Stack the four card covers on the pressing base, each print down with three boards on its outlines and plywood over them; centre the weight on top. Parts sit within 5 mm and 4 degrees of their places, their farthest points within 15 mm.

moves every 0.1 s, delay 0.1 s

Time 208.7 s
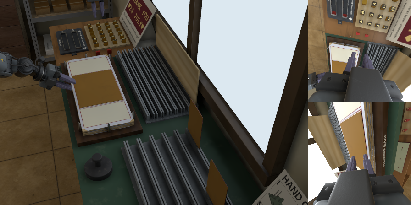C540 R415732566578558525445582482024e350636499 L435697654500600500595500531025e349626640

R511473506498500509500
R518479509496500513500
R521483510495500516500
R522483511495500517500
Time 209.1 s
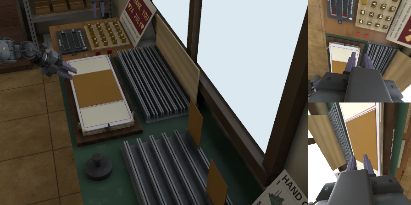C540 R419720567569568522435573479024e356631489 L435697654500600500595500531025e349626640

R522483511495500518500e520494500
R522483510495500518500e514500509
R523482510494499518500e500511524
R521483510494499518500e493518540
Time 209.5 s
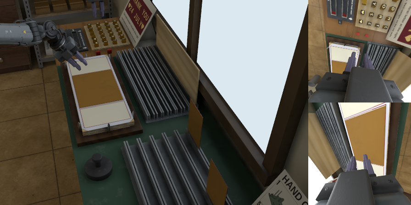C540 R429712572549586516418552474024e364629490 L435697654500600500595500531025e349626640

R520483510495500518500
R521482509495500518500
R521482509494500518500
R519483510494499517500
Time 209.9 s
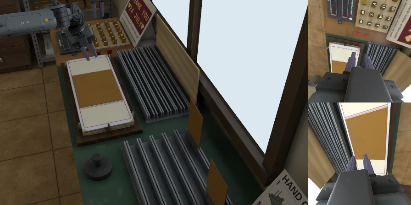C540 R438704576524597508408526471024e363636511 L435697654500600500595500531025e349626640

R516484510495499515500
R512488508497500511500
R507492505498500507500
hold
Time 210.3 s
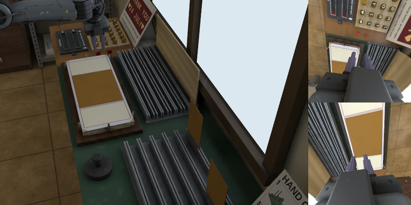C540 R446697580503600501405503469024e372633535 L435696654500600500595500531025e349626640

R501499501
hold
hold
B500499500
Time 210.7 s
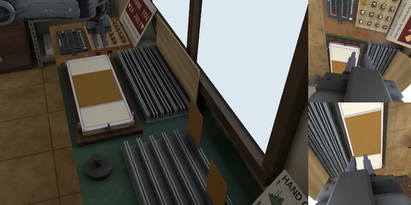C540 R446696581500600500405500469024e373632537 L435697654500600500595500531025e349626640

B501496500
B503491500
B505484500
B506478500
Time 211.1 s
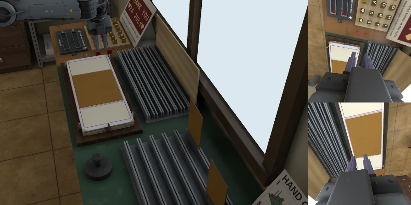C540 R448697579500600500405500469024e375632535 L437697652500600500595500531025e350626639

B507473500
B509468499
B511463499
B512458500
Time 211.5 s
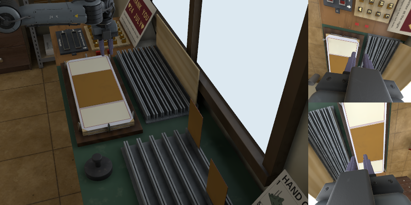C540 R455697567500600500405500469024e381632525 L444697640500600500595500531025e357626629

B513453500
B514449499
B515446499
B516442499
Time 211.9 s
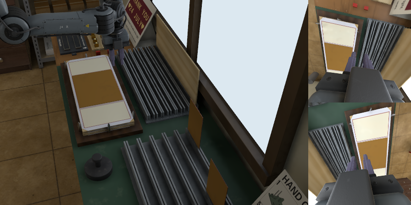C540 R468697548500600500405500469024e393632507 L457697621500600500595500531025e369626611

B517439500
B518437500
B519434499
B519433499
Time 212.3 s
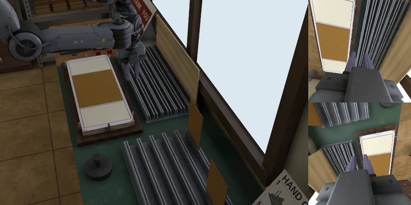C540 R483697524500600500405500469024e409632484 L473697598500600500595500531025e384626587

B519432499
B519431499
B519431499
B519432499
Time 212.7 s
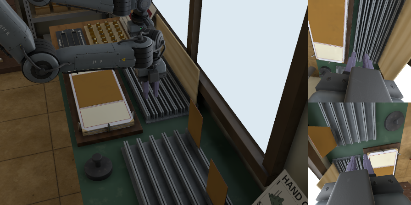C540 R501697497500600500405500470024e426632457 L491697570500600500595500531025e402626561

B519433500
B519434500
B518435499
B517438499
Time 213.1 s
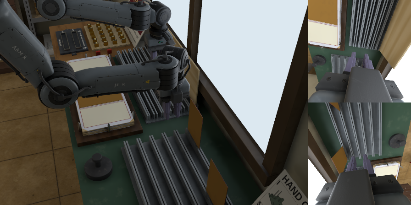C540 R518696471500600500405500470024e443632431 L508697544500600500595500530025e419626535

B516441499
B516445499
B515448500
B513452500
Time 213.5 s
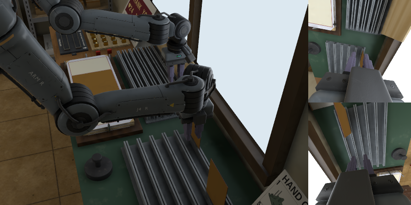C540 R533697448500600500405500470024e458632407 L523697521500600500595500530025e435626511

B512457499
B511461499
B510466500
B508472500
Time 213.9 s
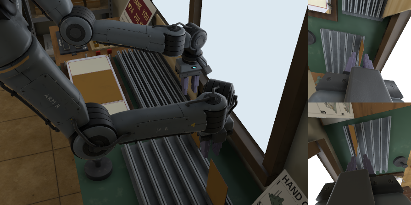C540 R544696431500600500405500470024e469633390 L534697505500600500595500530025e446626494

B506477500
B505483500
B503489500
B501494500
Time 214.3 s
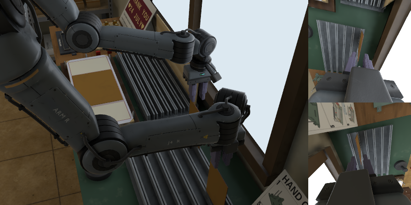C540 R549696423500600500405500470024e475632381 L539697496500600500595500530025e452626485

hold
hold
hold
hold
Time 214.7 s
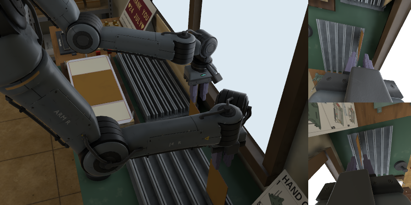C540 R549697423500600500405500470024e476632380 L539697496500600500595500530025e453626484

R500501500 L500501500
R500506501 L500506501
R500511503 L500512501
R501519504 L500519502
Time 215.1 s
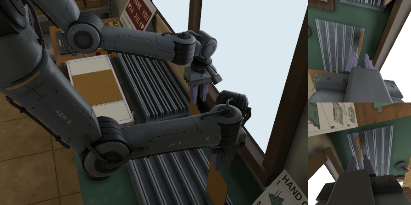C540 R549698423500600500405500470024e476632379 L539698496500600500595500530025e453626483

R501525504500499500500 L500524503
R500525502 L500525502
R500522501 L501522501
R500518501 L500518501500500500500
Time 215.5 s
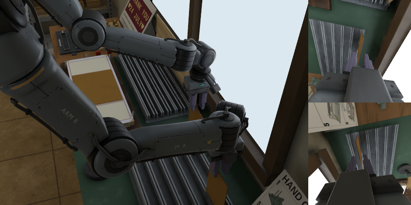C540 R549709424500600500405500469024e480631377 L539709497500600500595500530025e456624483

R500513501 L500513500
R500507501 L500507500
L500502500
R500500500
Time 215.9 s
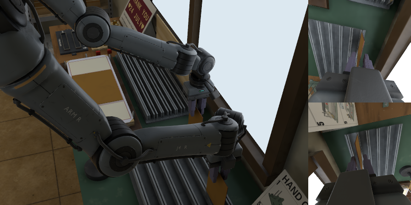C540 R549714425500600500405500469024e482630377 L539714497500600500595500530025e459621484

R500500500500500500476 L500500500500500500475
L500500500
R500500500
hold
hold
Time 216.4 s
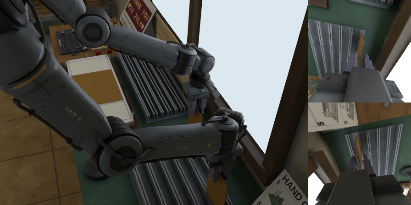C540 R550714425500600500405500469020e482630377 L539714497500600500595500530024e459621483

hold
R499500500 L499499500
R500493500 L500493500
R500485500 L500485500
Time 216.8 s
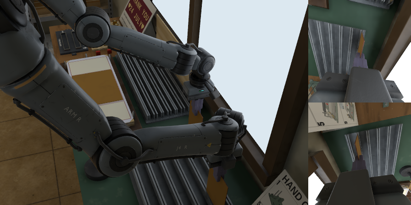C540 R549713425500600500405500469001e482630377 L539713497500600500595500530001e459621483

R501476501 L501476501
R500471501 L500472501
R496478498501500497500e488506497 L496479501501500497500
R492490494502500494500 L488490501502500494500
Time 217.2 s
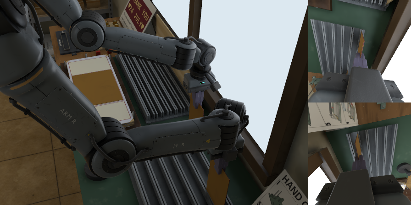C540 R550704425500600500405500469001e479632378 L539704498500600500595500530001e455624483

R484498489503500490500 L478497501503500490500
R480498487504500486500 L474499503504500486500
R477498486504500484500 L470500503505500485500
R476498486505500484500 L469499503506500484500e438517487
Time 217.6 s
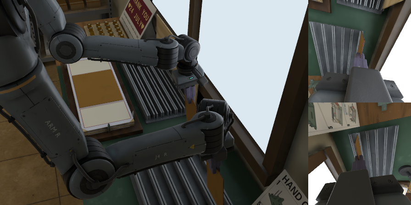C540 R544701421515599505406516470001e468637365 L531701498515599504594484530001e437634480

R476498487506500484500e480490433 L469497504506499483500e437511482
R475498487506500484500e490481435 L468498504505499483500e440505476
R476498488505500484500e503475441 L470498504505500484500
R480497488505500485500e509475455 L474497504505500486500
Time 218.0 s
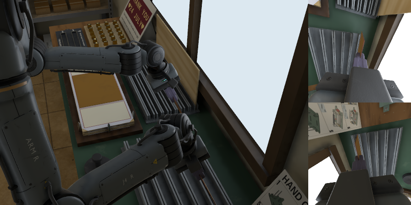C540 R533700415539591512413541472001e460632336 L517700500539591513587459528001e410639472

R485498490504500489500e507482472 L480497504504500490500
R491498493502500493500e504490486 L487499502502500493500e476497498
R497498497e502496495 L496499501501500496500
hold
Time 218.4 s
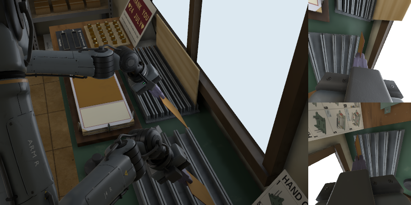C540 R525699410554582517422557474001e463624322 L508699501554583517579444525001e394638466

hold
hold
hold
B499504500
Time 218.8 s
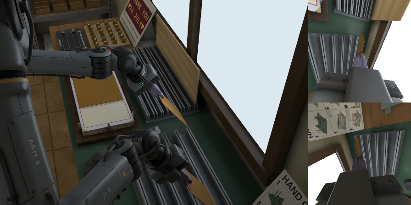C540 R525698410554582517422557475001e463624322 L508698501555582518578443525001e393637466

B496510500
B493517500
L498500501 B491524500
B489531500
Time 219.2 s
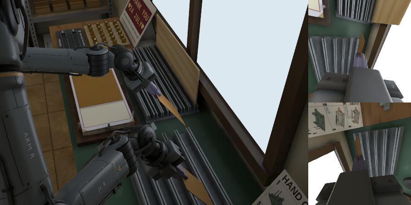C540 R522698414554582517422557475001e460624325 L505699505554582518578443525001e390637470

B486537501
B484543501
B482548500
B481552500
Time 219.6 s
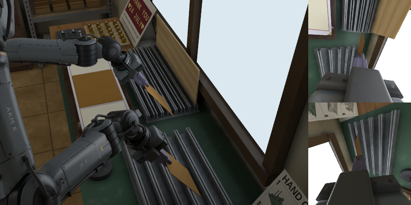C540 R510698429554582517422557474001e450624339 L493698520554582518578443525001e380637483

B479556500
B478559501
B477562501
B476564500
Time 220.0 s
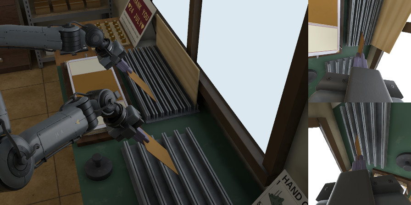C540 R494698451554582518422557474001e434624360 L476698542554582518578443525001e363637504

B476565500
B476565501
B476565501
B476564500
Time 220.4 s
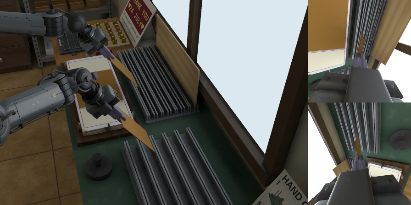C540 R475698476554582518422557474001e415624384 L457698566554582518578443525001e344637528

B477562500
B478559501
B479556501
B480552500
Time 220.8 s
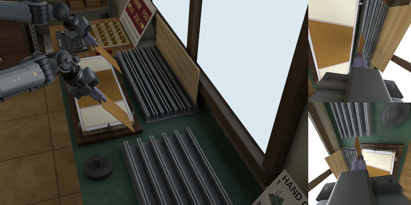C540 R457698499554582518422557474001e397624408 L439698590554582518578443525001e326637552

B482547500
B485541500
B487536500
B489530501
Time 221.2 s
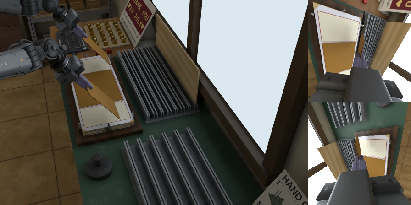C540 R443699516554582518422557474001e383624426 L425698607554582518578443525001e312637570

B491523501
B494516500
B497509500
hold
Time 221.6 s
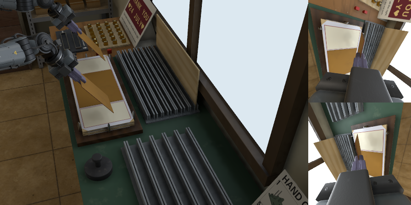C540 R437699524554582518422557474001e376624435 L419698615554582518578443526001e305637579

hold
hold
hold
hold
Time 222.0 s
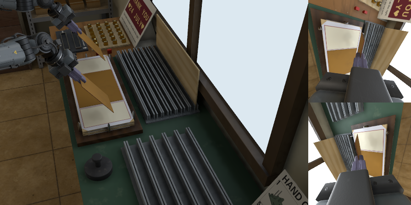C540 R437698524554582518422557474001e375624435 L419698614554582518578443526001e304637579

hold
R502503501501500497500 L499505500501500497500
R505506502502500494500 L498511499502500494500
R507510503503500491500 L496518498503500491500
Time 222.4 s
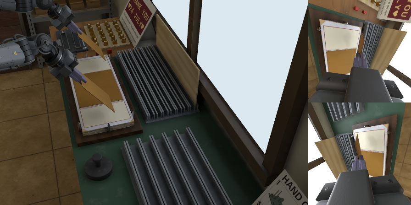C540 R438699524557580519424560475001e376624436 L419700615557580519576440525001e304637579

R511514503504501487500 L496522498504501488500
R511519504505501484500 L494524498504501487500
R509524503505500485500 L495523498503500487500
R506528501504500488500e495513523 L496522498503500488500
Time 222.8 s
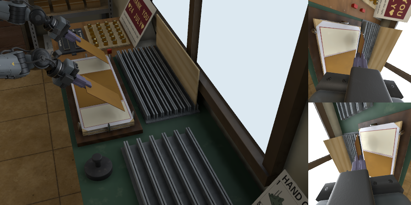C540 R442707526571566523437575480001e375628441 L417710614570568523565426521001e299636579

R502530500503500492500e496512523 L496520498503501490500
R500525501501500496500e496509519 L497517500502501494500
R499517500500500499523e498506512 L499513500501500497523
R500507500 L501507500
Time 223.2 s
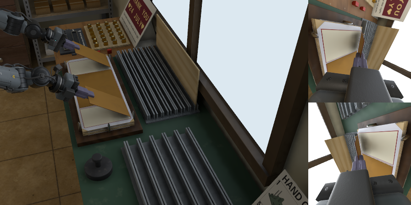C540 R443718526578558525445582482001e372632450 L415718613578558524555418518001e299637581

R500502500500500500500
hold
hold
hold
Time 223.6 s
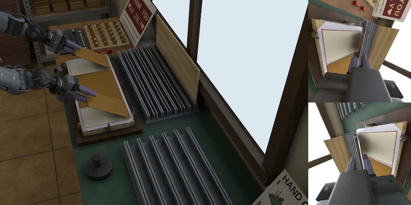C540 R443719526578557525445582482024e372633452 L415719613578557525554418517021e300637581

R499501499 L499501499
R496506498 L495506498
R491513497 L490513497
R486520496 L486521496
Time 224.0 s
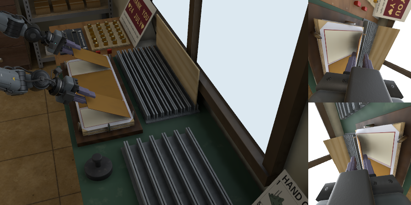C540 R442721526578557525445582482024e372633452 L414721612578557525555418518024e300637581

R484525495 L485526496
R486526496 L487526496
R488525497 L488524496
R490520497 L490519497
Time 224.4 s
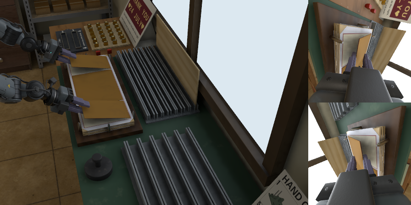C540 R436732524578557525446582482024e367636458 L408732611578557525554418517024e301638582

R490513496e497502509 L490513497
R489503496e498500499 L489504496
R488493496 L488494496
R489480497 L489480496
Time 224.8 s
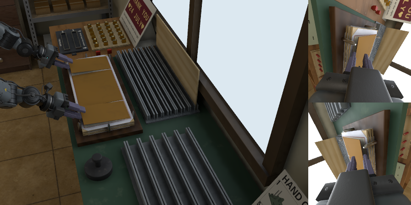C540 R431736522578557525445582482024e365637461 L403736609578557525554418517024e302638583

R495470498499500501500 L494469497500500501500
R503468502498500504500 L504468499499500505500
R510472507498500508500e515489477 L513472501497500509500e492497494
R518478512497500513500 L521477502496500512500
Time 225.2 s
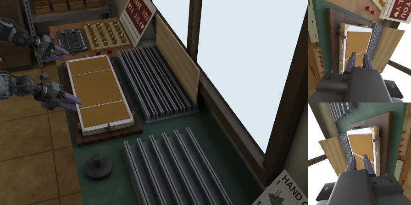C540 R429724523575562524441579481024e365634450 L402724608575562524559421519024e292634578

R522482515495500516500 L525482502495500515500
R524483516494500517500 L529483501495499517500
R524483516495499517500 L528484501495499518500e534508506
R524482515495499517500 L527483501494500517500e538509513
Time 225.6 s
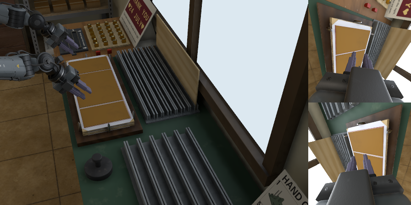C540 R439716529558579519425561475024e374630446 L414715609558579519575439525024e299636577

R523482516494500518500 L526483502494500518500e543507515
R522482516494500518500 L527483501494500518500
R523482515494500518503e496517556 L528483501494500518503
R521483515494499518500 L526482501495500518500
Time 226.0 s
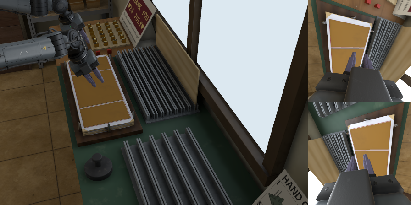C540 R450707536536593511412537471024e379633457 L426708609535593511588463529024e318639583

R520484515495499518500 L526481501495500518500
R521483514495500517500 L526482500494499517500
R519483514495500516500 L524483500495499515500
R513487511496499512500 L516487500496500512500
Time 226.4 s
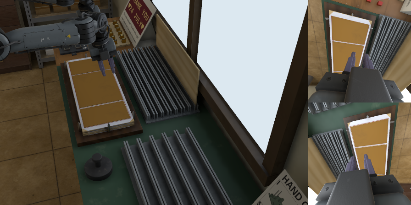C540 R459700542510599503405510469027e383635485 L437700610510599503594490532027e343636594

R508492507497499507500 L510492501497500508500
R503497502 L504497499
R501499500500500501500
hold
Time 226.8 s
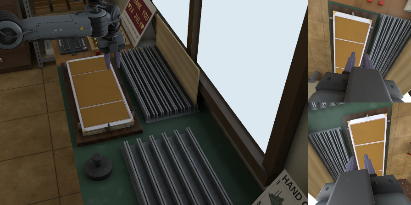C540 R462696545500600500405500468027e391631496 L441696610500600500595500532027e355631598

R500500500
hold
hold
L500500499
hold
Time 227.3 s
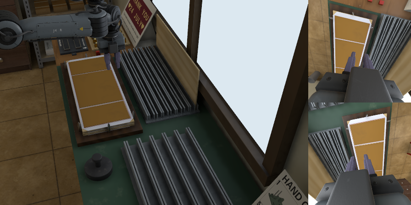C540 R462697545500600500405500468027e391631497 L441696610500600500595500532027e355631598

hold
hold
B503499500
B511497500
B523495500
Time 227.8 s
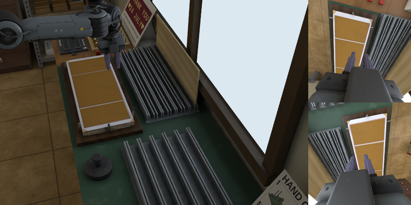C540 R463697545500600500405500468027e391631497 L442697610500600500595500532027e355631598

B535494500
B545492500
B552490500
B558488500
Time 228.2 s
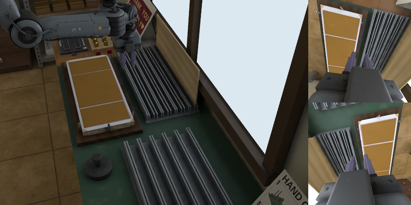C540 R480697547500600500405500468027e405631498 L459697612500600500595500532027e369631599

B561488499
B561488499
B559489500
B554489500
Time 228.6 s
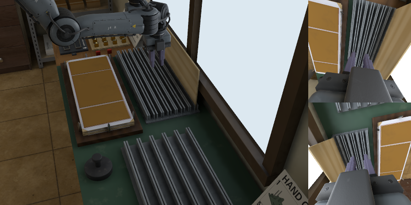C540 R508696550500600500405500468027e432631501 L487696615500600500595500532027e397631602

B548490500
B540492500
B529495500
B517497500
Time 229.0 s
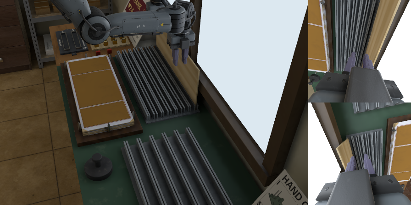C540 R528696552500600500405500468027e454631504 L508696617500600500595500532027e419631605

hold
hold
hold
hold
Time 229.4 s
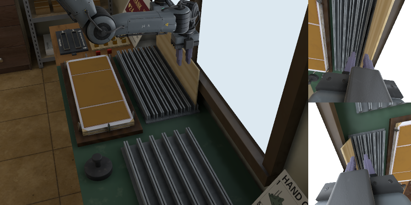C540 R530697552500600500405500468027e459631505 L509697618500600500595500532027e423631606

hold
hold
R501500500 L501500500
R506500502 L506500502
R512501504 L512501504
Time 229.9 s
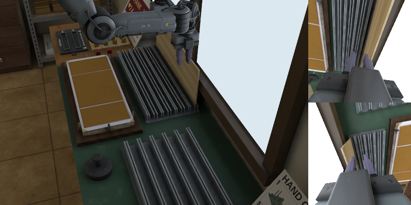C540 R531697553500600500405500468027e459631505 L510697618500600500595500532027e423631606

R522501506 L520502506
R527503507 L525503507
R523505507 L522506506
R515510505 L514510504
